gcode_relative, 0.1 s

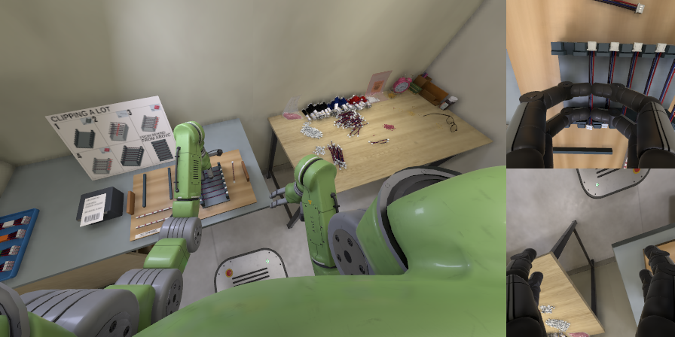R 282 -219 112, 9 -3 -100, 29 96 0, 126, tips 18 -79 144, 18 78 144, -18 78 144, -18 -78 144. L 525 85 51, 0 0 -100, -100 -6 0, 0, tips 18 7 130, 18 -6 129, -18 -8 131, -18 8 130. Base. Camera 99 -18 711, 51 -14 -85, -25 -97 0

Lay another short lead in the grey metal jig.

T2 G91 G1 X0.0 Y-0.1 Z-0.9
